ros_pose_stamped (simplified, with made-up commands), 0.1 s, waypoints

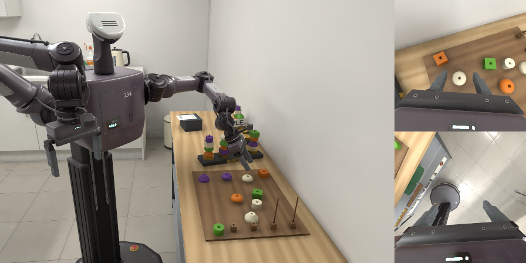R 332 -294 318, 0 0 -100, 0 -100 0, 110. L 486 384 93, 54 20 -82, 34 -94 -1, 62. Base. Camera 993 -640 702, -57 73 -38, 78 62 3
right_pose: {position: {x: 0.3319, y: -0.2940, z: 0.3178}, orientation: {x: -1.000, y: 0.000, z: 0.001, w: 0.001}}
right_gripper: {position: 0.1100}
left_pose: {position: {x: 0.4862, y: 0.3836, z: 0.0933}, orientation: {x: -0.940, y: -0.165, z: -0.295, w: 0.055}}
left_gripper: {position: 0.0616}
base: {forward: 0.0000, left: 0.0000, turn_left: 0.000}

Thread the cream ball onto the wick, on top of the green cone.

right_pose: {position: {x: 0.3319, y: -0.2939, z: 0.3178}, orientation: {x: -1.000, y: 0.000, z: 0.001, w: 0.001}}
left_pose: {position: {x: 0.4866, y: 0.3832, z: 0.0748}, orientation: {x: -0.939, y: -0.172, z: -0.294, w: 0.055}}
base: {forward: -0.0002, left: 0.0003, turn_left: 0.000}
